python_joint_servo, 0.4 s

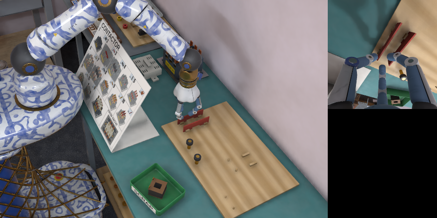R joints 10 49 -32 85 29 54 40, 523 -269 922, 0 -1 -100, 1 -100 1, 27, tips 0 -21 147, 19 10 146, -19 11 147. Torso joints 576. Base. Camera -57 -1099 2006, 35 59 -73, 88 -47 4
arm.servo_j([0.169, 0.847, -0.551, 1.489, 0.502, 0.944, 0.696])
arm.gripper.move(0.027)
arm.move_thumb(0.000, -0.021, 0.147)
arm.move_index(0.019, 0.010, 0.146)
arm.move_middle(-0.019, 0.011, 0.147)
torso.move(0.576)
base.move(0.000, 0.000, 0.000)

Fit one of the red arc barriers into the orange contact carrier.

arm.servo_j([0.162, 0.868, -0.549, 1.485, 0.500, 0.930, 0.704])
arm.gripper.move(0.020)
arm.move_thumb(0.000, -0.017, 0.146)
arm.move_index(0.016, 0.009, 0.146)
arm.move_middle(-0.014, 0.008, 0.146)
